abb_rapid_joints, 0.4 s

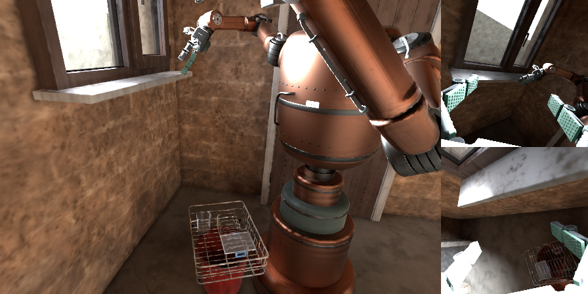R joints 86 139 -82 124 -64 45 36, 437 -474 1111, 66 10 -75, -39 -80 -45, 138. L joints 59 39 -7 94 -63 71 -27, 545 33 1298, 1 -100 -8, -99 -2 15, 138. Torso joints 343. Camera 885 554 1182, -50 -78 -38, -85 53 2
T_ROB_R: MoveAbsJ [86.1,138.6,-81.5,124.3,-64.3,45.3,36.2], vmax, fine, tool0;
T_ROB_R: g_MoveTo 138.0;
T_ROB_L: MoveAbsJ [59.1,38.7,-6.7,94.2,-63.0,70.9,-27.4], vmax, fine, tool0;
T_ROB_L: g_MoveTo 138.0;
Set_torso [343.4];

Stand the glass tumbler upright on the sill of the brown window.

T_ROB_R: MoveAbsJ [85.5,132.9,-107.8,127.1,-72.2,11.4,27.1], vmax, fine, tool0;
